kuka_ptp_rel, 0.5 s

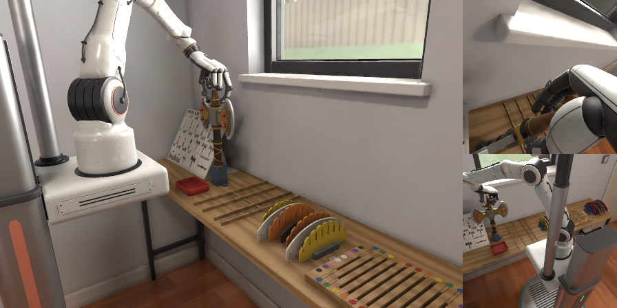R joints -43 25 88 -65 90 81, 580 299 375, -1 0 -100, 60 -80 0, 44, tips 21 34 177, 34 98 178, 9 99 178, -14 57 94, -31 55 85. Torso joints 585. Base. Camera -131 -900 555, 52 80 -29, 83 -55 -4

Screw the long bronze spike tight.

PTP_REL {A1 5.84, A2 -13.27, A3 17.99, A4 13.28, A5 -41.05, A6 -25.92}
GRIP(43.9)
